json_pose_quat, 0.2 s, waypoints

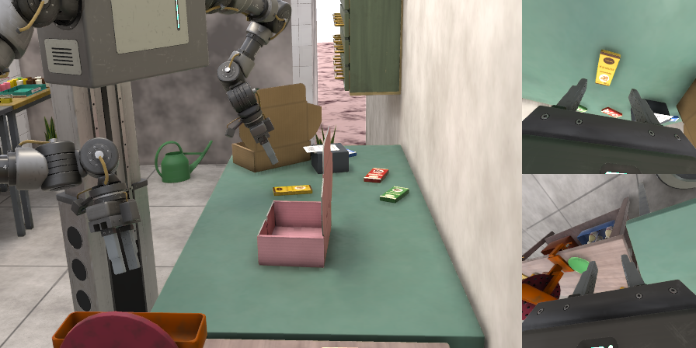R 315 -285 149, 39 -14 -91, -34 89 -29, 44. L 47 522 122, 30 28 -91, -69 73 0, 76. Base. Camera 1191 -956 654, -60 74 -30, 79 62 -4
{"right": {"position": [0.315, -0.285, 0.149], "rotation": [0.179, -0.200, 0.957, -0.112], "gripper": 0.044}, "left": {"position": [0.047, 0.522, 0.122], "rotation": [0.194, -0.360, 0.909, 0.078], "gripper": 0.076}, "base": [0.000, 0.000, 0.000]}

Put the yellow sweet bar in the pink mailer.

{"right": {"position": [0.315, -0.285, 0.133]}, "left": {"position": [0.047, 0.522, 0.106]}}
